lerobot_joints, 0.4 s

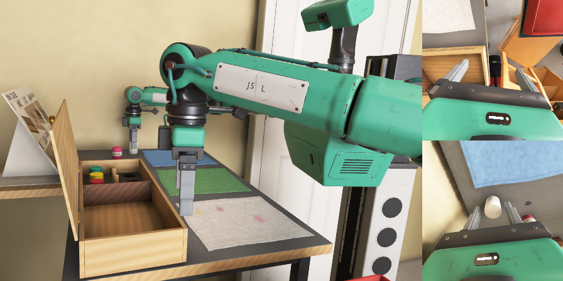R joints 80 53 -75 71 82 -94 4, 685 -472 40, 0 0 -100, -23 97 0, 57. L joints 103 69 -92 108 98 -99 40, 526 398 151, 0 0 -100, 0 100 0, 110. Torso joints 555. Base. Camera 566 925 351, -15 -97 -20, -99 14 6
{"right_j1.pos": 79.7, "right_j2.pos": 53.3, "right_j3.pos": -74.7, "right_j4.pos": 71.1, "right_j5.pos": 81.9, "right_j6.pos": -94.4, "right_j7.pos": 3.5, "right_grip.pos": 52, "left_j1.pos": 103.3, "left_j2.pos": 69.0, "left_j3.pos": -91.6, "left_j4.pos": 108.1, "left_j5.pos": 97.9, "left_j6.pos": -98.6, "left_j7.pos": 39.7, "left_grip.pos": 100, "t1.pos": 555.0, "forward.pos": 0.0, "left.pos": 0.0, "turn_left.pos": 0.0}

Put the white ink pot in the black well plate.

{"right_j1.pos": 79.6, "right_j2.pos": 53.2, "right_j3.pos": -74.7, "right_j4.pos": 71.1, "right_j5.pos": 81.9, "right_j6.pos": -94.4, "right_j7.pos": 4.1, "right_grip.pos": 27, "left_j1.pos": 103.3, "left_j2.pos": 69.0, "left_j3.pos": -91.6, "left_j4.pos": 108.1, "left_j5.pos": 97.9, "left_j6.pos": -98.6, "left_j7.pos": 39.7, "left_grip.pos": 100, "t1.pos": 555.0, "forward.pos": 0.0, "left.pos": 0.0, "turn_left.pos": 0.0}
